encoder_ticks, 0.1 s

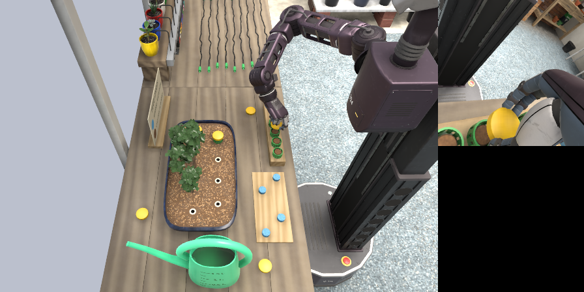R joints 71 56 -97 117 107 -66 -84, 309 -133 106, 0 0 -100, -70 72 0, 35, tips 13 15 104, 20 61 106, 5 62 106, -9 36 47, -18 35 43. Torso joints 722. Base. Camera 533 683 1060, 0 -60 -80, -100 1 -1
2851,2690,940,3376,3271,1301,1092,35,13,15,104,20,61,106,5,62,106,-9,36,47,-18,35,43,722,0,0,2048

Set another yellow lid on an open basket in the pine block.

2821,2677,932,3348,3252,1319,1071,20,14,31,101,19,53,104,5,54,103,-9,36,47,-18,35,43,722,0,0,2048
